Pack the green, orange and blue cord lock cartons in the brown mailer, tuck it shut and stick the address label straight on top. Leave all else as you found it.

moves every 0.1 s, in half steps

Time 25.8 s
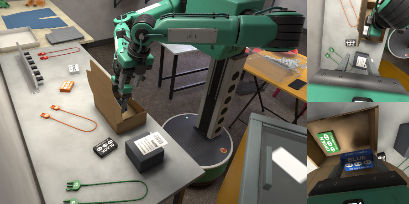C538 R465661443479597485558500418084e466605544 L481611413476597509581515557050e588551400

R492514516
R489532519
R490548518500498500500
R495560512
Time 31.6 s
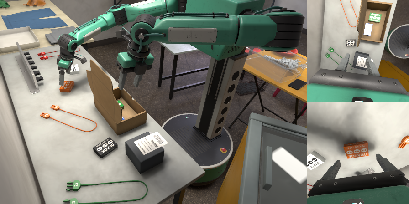C538 R384672511474597500500500400110e452606588 L481611413476597509581515557050e588551400

R500554503
R502550501
R502540501500502500500
R503532500
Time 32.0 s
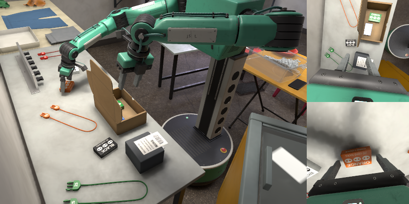C538 R384683511475597501498500400110e454610584 L481611413476597509581515557050e588551400

R502520501
R503510503
R503502503
hold
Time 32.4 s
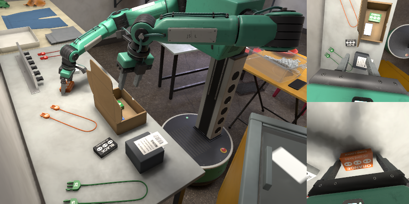C538 R384685511475597501498500400110e454612584 L481611413476597509581515557050e588551400

R502498501499500502473
hold
hold
R502498501500500500497
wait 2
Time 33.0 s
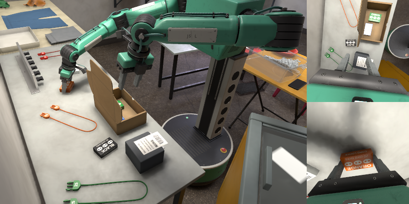C538 R384685511474597500498500400084e454612584 L481611413476597509581515557050e588551400

R502488501
R503476503500498500500
R502452501500496500500
R504430501500492500500
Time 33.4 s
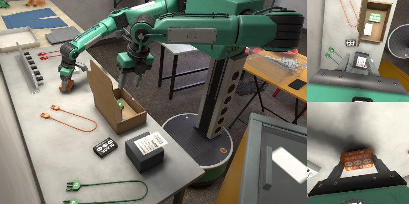C538 R384681511474597500499500400083e453610585 L481611413476597509581515557050e588551400

R510412498500488500500e488460514
R524412496500484500500e488458521
R552426494500484500500
R582448493500484500500
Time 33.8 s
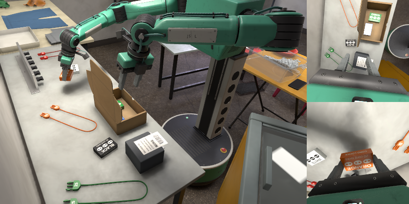C538 R389664510474597497509500400083e451602592 L481611413476597509581515557050e588551400

R601464488500484500500
R611472486501484498500
R615478481501484498500
R616484477501484498500e501498508
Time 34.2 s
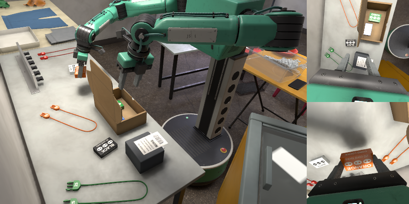C538 R408658508474596495519500402083e451601600 L481611413476597509581515557050e588551400

R615490471500484500500e500500494
R613496464500484500500e500504482
R610500456500484497500
R603502445500484497500
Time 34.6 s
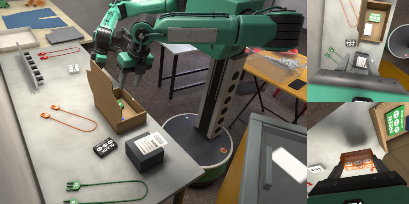C538 R434657500475596492532500405083e451602598 L481611413476597509581515557050e588551400

R592504431500484500500
R584506419500484500500e504510417
R578506414500484500500e509510408
R576504412500484500500e513508407
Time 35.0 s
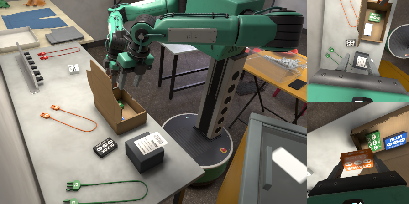C538 R451658484476596489542500409083e452604583 L481611413476597509581515557050e588552400

R577504411498484499500e519510406
R576506412498484499500e523510407
R575506414500484500500e528510411
R571506419500484500500e532508412
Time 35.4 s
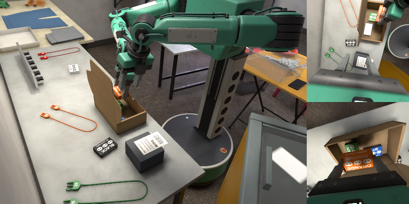C538 R467660466478597487553500415083e457606564 L481611413476597509581515557050e588551400

R557502435500488500500e528506432
R539500457498492499500e520504454
R518500481
R505498497499498502500
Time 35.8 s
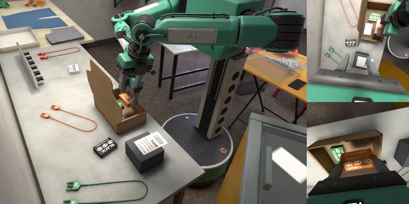C538 R476661455479597485558500419083e461606553 L481611413476597509581515557050e588551400

hold
hold
hold
hold
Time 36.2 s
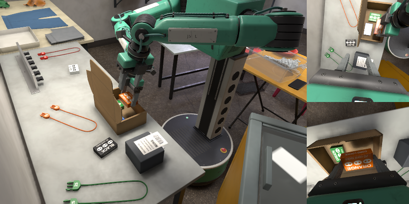C538 R476660455479597485558500419083e461606553 L481611413476597509581515557050e588551400

hold
R500498506
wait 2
R500498503
hold
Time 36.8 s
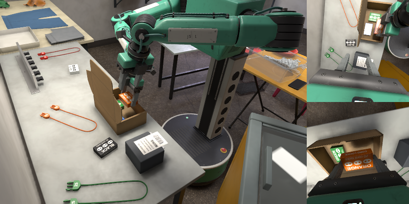C538 R476661455479597485558500419083e461606553 L481611413476597509581515557050e588551400

R500506503 L497496510
R502518504 L486496522
R503540505 L472494539e462492518
R503560505 L457494558e447490526
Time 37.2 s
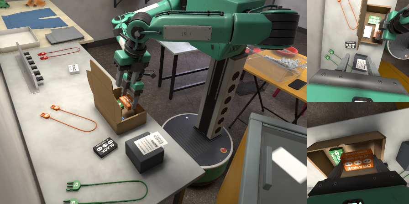C538 R476667456479597485558501419083e462609553 L477611418476597509581515557050e585551402

R502570504 L448492571e436490533
R500570503 L444492576e431494536
R502560501 L446490574e431494539
R503544503 L448492574500498500500e434496541
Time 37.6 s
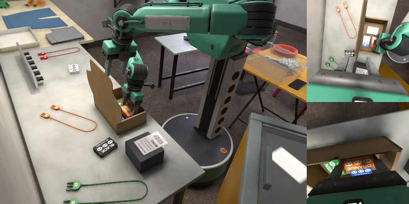C538 R476681456479597485558500419083e464616553 L466609433476597509581515557050e572548409

R503526503 L454492564
R502514501 L467494548
R500506500498500499512 L481494529499500502500
R502502501 L493496512
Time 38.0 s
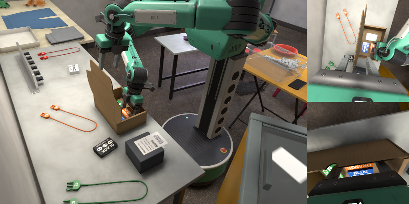C538 R476684456479597485558500419096e465618553 L459609441476597508580515558050e564547415

R502498501500500500500
hold
R502498501
hold
R502492501
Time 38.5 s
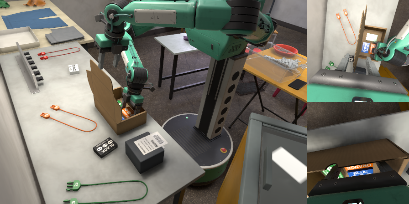C538 R476684456479597485558500419095e465618554 L459609441476597508580515558050e563547415

R502482501
R503462503499498502500
R502440504496494505500
R502422507492490509500e481460510
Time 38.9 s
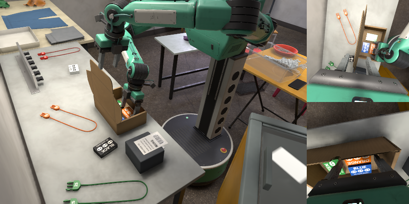C538 R476679456478596484559500419095e463615554 L459609441476597508580515558050e563547415

R500414513490484515500e475452521
R488416524487478518463
R467428540486476520500
R447438554483474520500
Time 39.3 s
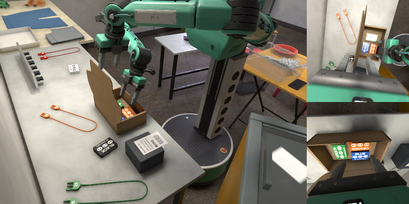C538 R475662459471592473569501428074e457606563 L459609441476597508580515558050e563547415

R437446562483474520500
R433448564483476520500e473468610 L502498504
R433450564485476521500e479466615
R435450565485476521500
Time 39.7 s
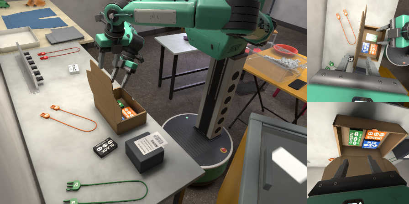C538 R460650473464582455582505443058e451599586 L459608441476597508580515558050e563547415

R435450565485476521500
R435450565486476520500
R436452564486476520500
R447456554486480517500e514478598
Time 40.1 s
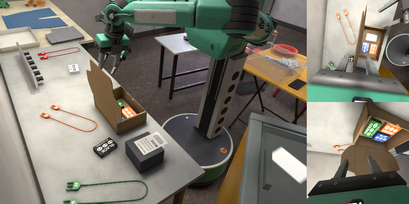C538 R447641485462572442589511455058e451595611 L459609442476597508580515558050e563547415

R461466540488484514500
R478478523494490508500
R491492508
hold
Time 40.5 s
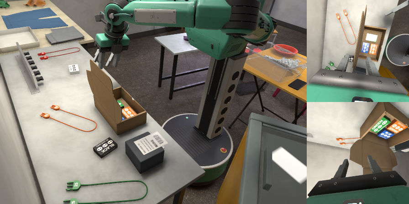C538 R440635493463565434592516464058e454592622 L459608442476597508580515558050e563547415

hold
hold
R504498501
hold
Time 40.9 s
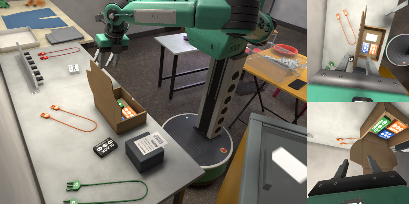C538 R440635493462565434592516464058e454592622 L459609442476597508580515558050e563547415

R506498500
hold
hold
R504498498
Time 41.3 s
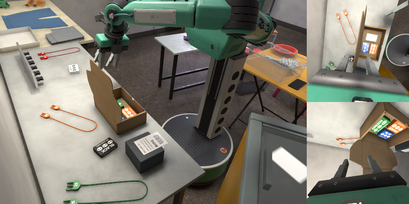C538 R440635492462565434592516464058e454592622 L459609442476597508580515558050e563547415

hold
R503498500 L503500500
L499508504
L494520508
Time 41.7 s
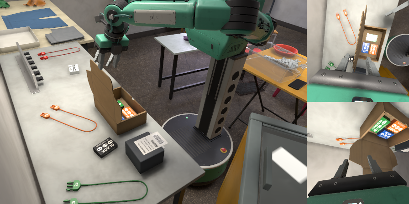C538 R440635492462565434592516464058e453593621 L459610442476597508580515558050e563548415

L491538511
L488552511e475526508
L487554510e474528509
L488550508e474528509
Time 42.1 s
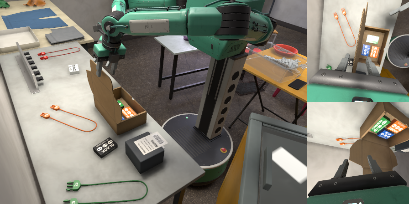C538 R440635492462565434592516463058e453593621 L455620444476597508580515558050e559552416

L493540505e482526506
L497526503e486520504
L500512500e490514502
Le493508502
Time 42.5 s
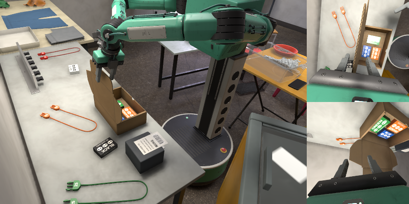C538 R440635492462565434592516464058e453593621 L454625444476597508580515558050e557555416

L503498500
L503498503500502500460
L503498500500502500460
L503498500500500500462
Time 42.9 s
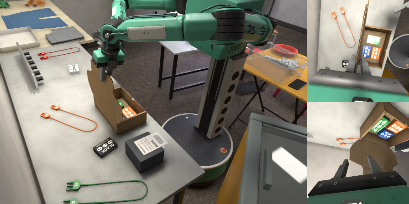C538 R440635492462565434592516464058e454593621 L454626445476597509581515557016e557556416

hold
hold
hold
hold
L504498501496500505500
